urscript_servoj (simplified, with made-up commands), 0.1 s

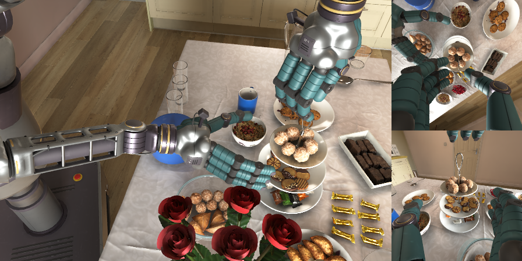R joints -33 113 54 70 -18 -28 21, 319 862 966, 13 97 -22, 99 -13 0, 202, tips 0 -119 232, 37 117 235, 0 116 235, -37 116 235. L joints 62 33 -6 54 -4 74 -136, 342 985 1144, 0 0 -100, -34 94 0, 44, tips 0 38 232, 37 -35 235, 0 -35 235, -37 -35 235. Torso joints 173. Camera 870 583 1705, -65 13 -75, 22 98 -2
right: servoj([-0.5673, 1.9678, 0.9486, 1.2266, -0.3137, -0.4956, 0.3748])
right: rq_move(0)
right: set_thumb([0.000, -0.119, 0.232])
right: set_index([0.037, 0.117, 0.235])
right: set_middle([0.000, 0.116, 0.235])
right: set_ring([-0.037, 0.116, 0.235])
left: servoj([1.0822, 0.5828, -0.1117, 0.9421, -0.0754, 1.2944, -2.3804])
left: rq_move(199)
left: set_thumb([0.000, 0.038, 0.232])
left: set_index([0.037, -0.035, 0.235])
left: set_middle([0.000, -0.035, 0.235])
left: set_ring([-0.037, -0.035, 0.235])
set_torso([0.173])

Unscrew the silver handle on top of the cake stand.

right: servoj([-0.6073, 1.9754, 0.9387, 1.1654, -0.3459, -0.4936, 0.4374])
right: set_index([0.037, 0.116, 0.235])
left: servoj([1.0880, 0.5896, -0.1007, 0.9295, -0.0913, 1.2934, -2.4534])
left: set_index([0.037, -0.034, 0.235])
left: set_middle([0.000, -0.034, 0.235])
left: set_ring([-0.037, -0.034, 0.235])
